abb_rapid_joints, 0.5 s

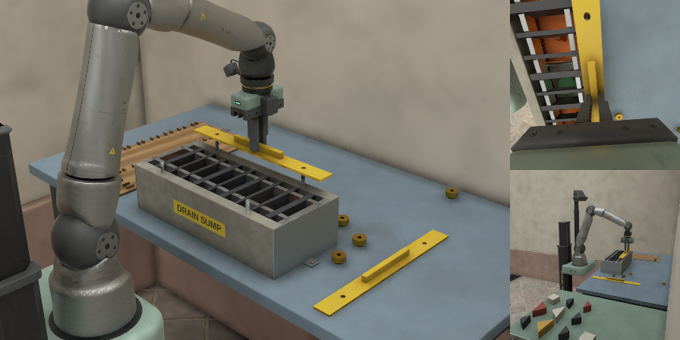R joints -7 12 -2 103 1 64 95, 498 46 159, 0 0 -100, 100 1 0, 11. Torso joints 396. Base. Camera -528 -1010 777, 63 65 -42, 72 -70 -2
MoveAbsJ [-7.5,12.4,-2.0,103.1,0.6,64.5,94.9], vmax, fine, tool0;
g_MoveTo 11.4;
Set_torso [396.4];
Set_base [0.0,0.0,0.0];

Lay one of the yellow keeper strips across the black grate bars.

MoveAbsJ [-7.5,12.5,-2.1,105.0,0.6,62.6,94.8], vmax, fine, tool0;
g_MoveTo 0.0;
Set_base [0.0,0.2,0.0];
